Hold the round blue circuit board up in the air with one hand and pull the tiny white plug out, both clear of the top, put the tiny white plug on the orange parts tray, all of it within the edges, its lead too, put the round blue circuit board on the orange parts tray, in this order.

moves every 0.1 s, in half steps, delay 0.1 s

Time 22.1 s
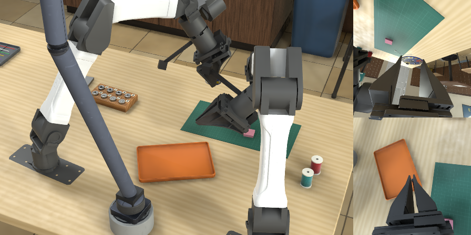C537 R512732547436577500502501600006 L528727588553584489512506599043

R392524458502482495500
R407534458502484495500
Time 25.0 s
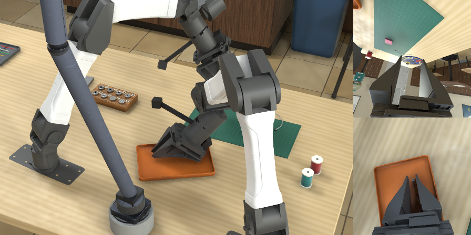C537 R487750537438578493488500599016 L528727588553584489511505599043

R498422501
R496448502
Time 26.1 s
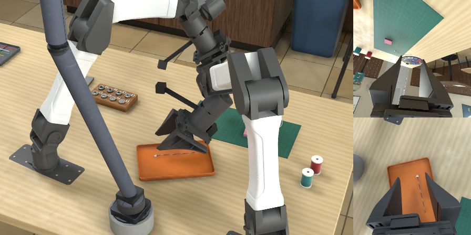C537 R492738536439579493489500599063 L528727588553584489511505599043

R619488505506520493500 L472494520
R621486519508526494500 L448500515500504504500
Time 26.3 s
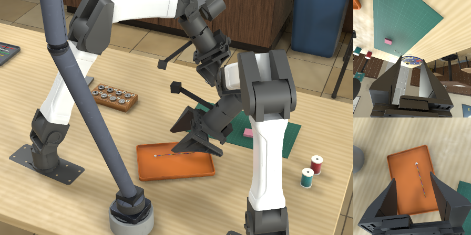C537 R503737536440580497493499600075 L528727589553584490511505599043

R620484533508532494500 L427504496500510511500
R619482546510536492500 L433508454500516515500
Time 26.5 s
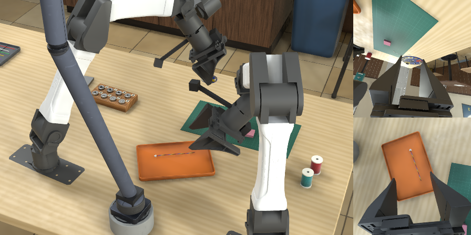C537 R514736538442581504501496600075 L524727591553584490512505599043

R611480560510540492500 L459510411502518516500
R606476569511542491500 L484512388504518516500
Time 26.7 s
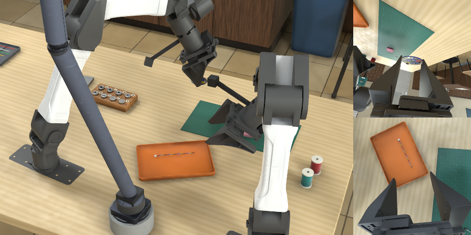C537 R525735542445582513513493599075 L517728587548587487517506598043

R605470571513542490500 L500516374504518516500
R597470568512540493500 L503520376506516515500
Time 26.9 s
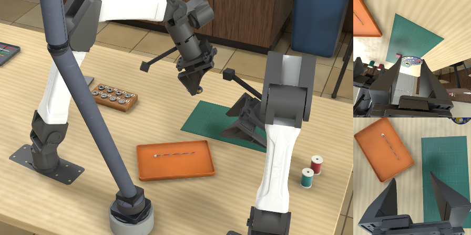C537 R535733548449583523526489596075 L515730577542589485522505597043

R582472563511536495500 L499522373507514512500
R563480552509528496500 L494526370509514511500
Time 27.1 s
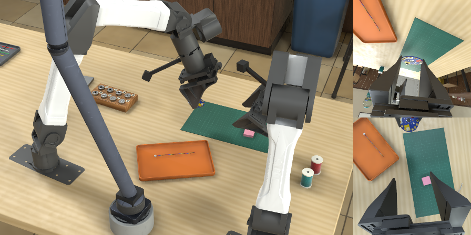C537 R544730555455583533538485591075 L516732565537592484528505596043

R541486537506520498500 L491530374508514510500
R524492522504512498500 L488536388509512507500
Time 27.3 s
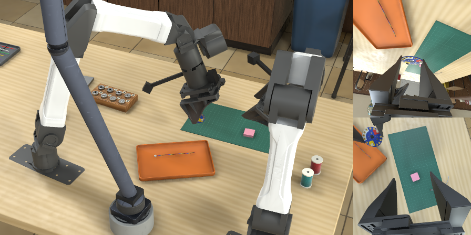C537 R550727560460582540547481586075 L516734553533593485532504595043

L487542406508510503500
L489540431505508502500
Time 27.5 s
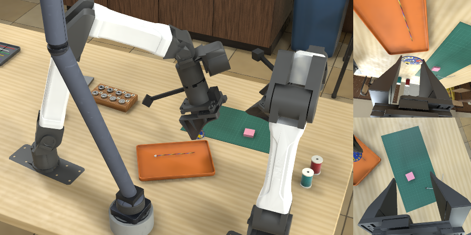C537 R553726562462582542550480584075 L515738542529595486536502593043

L494530459
L499518481
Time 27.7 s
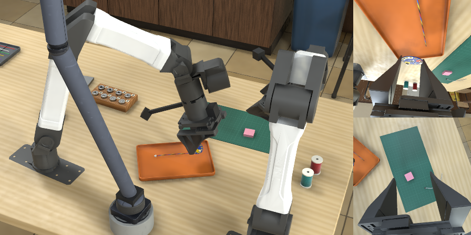C537 R553726562462582543551480584075 L514742534528595487539501592043

L500510494502500499500
hold
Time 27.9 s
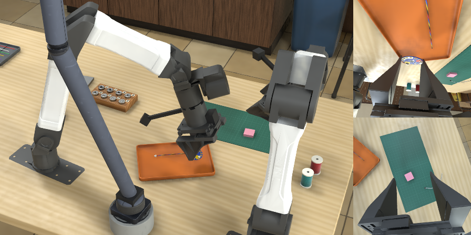C537 R553726562462582543551480584075 L514744532528595487540501592043

hold
hold
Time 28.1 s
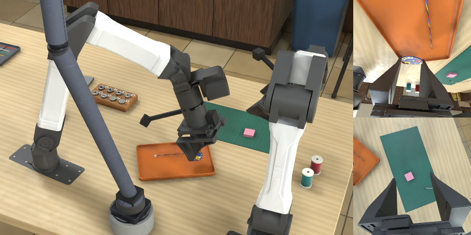C537 R553726562462582543551480584075 L513744532529595487540500592043

L501510502501500502500
L502518506500502504500
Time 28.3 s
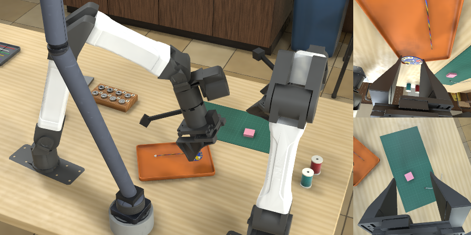C537 R553726562462582543551480584075 L514744532528595487540500592043

L503526507499506507500
L505530511498506505500
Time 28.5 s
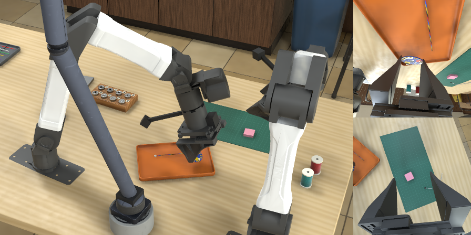C537 R553726562462582543551480584075 L513746533527596487541501591043

L505530513500506504500
L506526508499504503500
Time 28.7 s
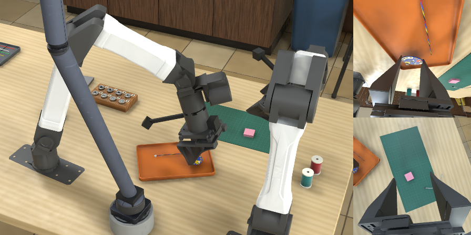C537 R553726562462582543551480584075 L514749534524596486543503590043

L504520505
L503514503498502501500
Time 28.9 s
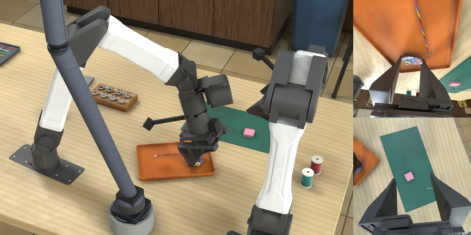C537 R553726562462582543551480584075 L514751534523596485544503590043

hold
hold
L503512501500502500510
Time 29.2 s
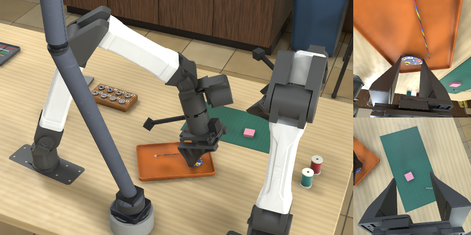C537 R553726562462582543551480584075 L514751534523596485544504590043

hold
hold
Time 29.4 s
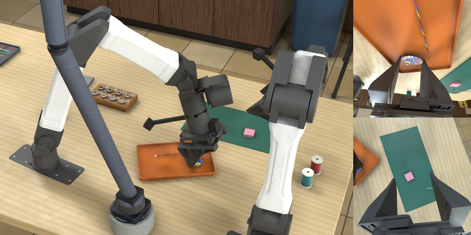C537 R553726562462582543551480584075 L514751534523596485544503590053

hold
L501504502
L503486501
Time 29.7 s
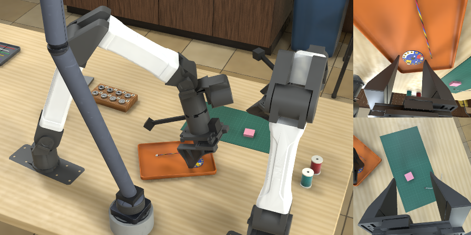C537 R553726562462582543551480584075 L514751534524596485544503590053

L502458504
L501426508
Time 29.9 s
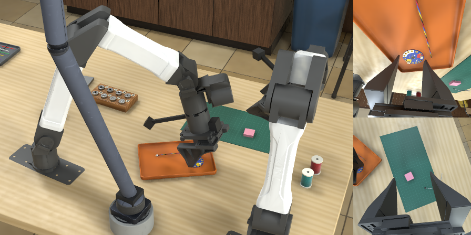C537 R553726562462582543551480584075 L514749534523596485544504590053

L497410508
L492410508
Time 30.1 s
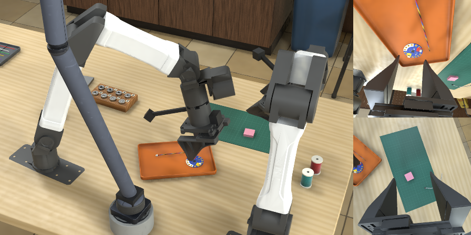C537 R553726562462582543551480584075 L514743535522596485544504590053

L492432506
hold
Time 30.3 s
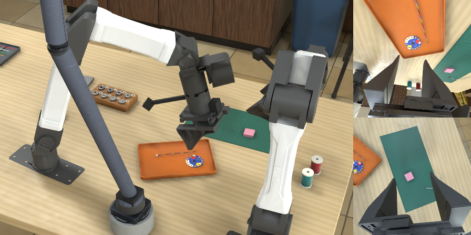C537 R553726562462582543551480584075 L513735536523596485544504589053

L498486501
hold
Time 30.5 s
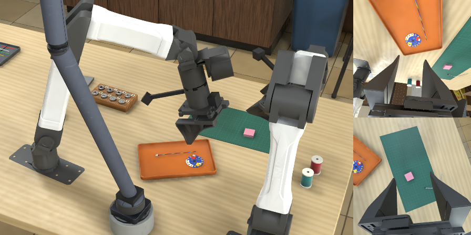C537 R553726562462582543551480584075 L513733536523596485544503590053

hold
hold
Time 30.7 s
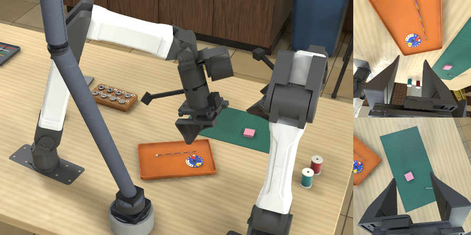C537 R553726562462582543551480584075 L513733536522596485544504590053

hold
hold
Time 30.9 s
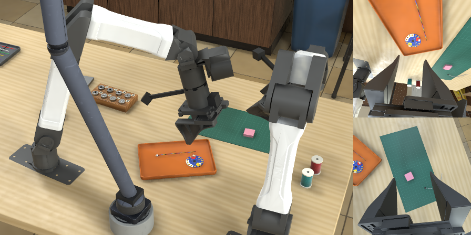C537 R553726562462582543551480584075 L513733536522596485544504590053

hold
hold
